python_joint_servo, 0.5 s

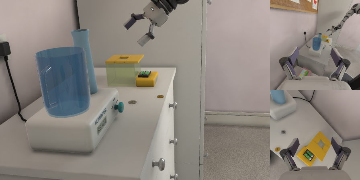R joints 135 54 122 -28 27 -76, 552 -386 992, 74 24 -62, 59 -67 45, 96. L joints 148 66 100 34 -61 54, 520 367 1175, 36 -93 -8, -93 -37 4, 96. Torso joints 742. Camera 318 572 1143, 23 -92 -33, -97 -22 -6
right.servo_j([2.351, 0.944, 2.135, -0.496, 0.470, -1.328])
right.gripper.move(0.096)
left.servo_j([2.587, 1.152, 1.750, 0.598, -1.062, 0.936])
left.gripper.move(0.096)
torso.move(0.742)

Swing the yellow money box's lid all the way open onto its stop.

right.servo_j([2.129, 1.018, 2.240, -0.377, 1.087, -1.906])
left.servo_j([2.586, 1.151, 1.749, 0.600, -1.063, 0.934])
